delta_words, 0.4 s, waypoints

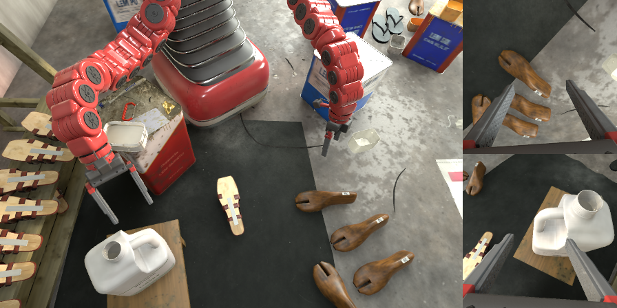R -253 655 207, 34 77 -54, -83 -3 -55, 80. L 347 848 501, 8 98 -17, 63 8 77, 80. Camera 1102, -1 88 48, 100 1 0

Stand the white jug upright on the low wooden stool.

done
